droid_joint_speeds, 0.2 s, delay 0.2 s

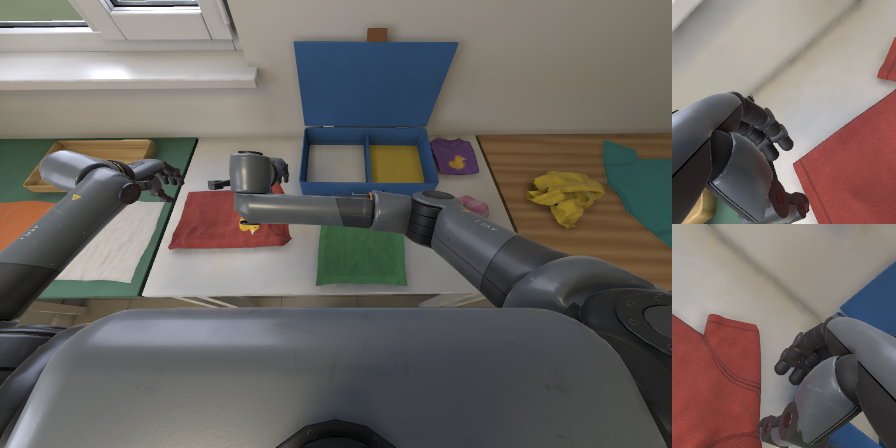R joints 53 4 -73 88 14 -91 86, 495 177 102, 0 -1 -100, 100 2 0, 45, tips 17 16 124, 26 77 125, 6 78 124, -15 78 121. L joints -18 67 3 115 50 -51 22, 489 462 103, 0 0 -100, -100 -1 0, 45, tips 17 -16 123, 26 -77 125, 6 -78 125, -15 -78 121. Torso joints 671. Base. Head 0 63. Camera 113 0 626, 45 0 -89, 0 -100 0

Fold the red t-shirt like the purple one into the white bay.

[-0.08, -0.09, -0.14, -0.32, -0.09, 0.27, 0.06, 0.53, 0.000, 0.000, 0.000, 0.000, 0.000, 0.000, 0.000, 0.000, 0.000, 0.000, 0.000, 0.000, 0.16, -0.17, -0.30, -0.26, -0.18, 0.18, -0.06, 0.53, 0.000, 0.000, 0.000, 0.000, 0.000, 0.000, 0.000, 0.000, 0.000, 0.000, 0.000, 0.000, 0.000, 0.000, 0.000, 0.00, 0.00, 0.00]
